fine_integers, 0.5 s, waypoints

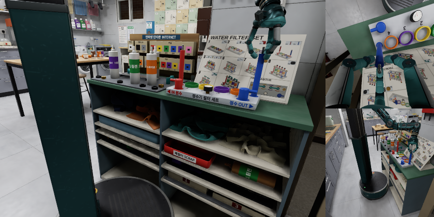R 557 -132 947, 0 1 -100, 22 97 1, 27, tips 0 -22 153, 19 11 152, -18 10 151. Base. Camera -57 -603 983, 39 85 -35, 91 -41 2
55703,-13164,94700,-3546,-31211,-108,2662,0,-2249,15251,1878,1084,15185,-1789,1033,15123,0,0,0

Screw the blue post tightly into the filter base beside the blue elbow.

55604,-13111,94702,14429,-27896,-68,1922,0,-1816,15252,1462,833,15256,-1634,917,15287,18,0,0
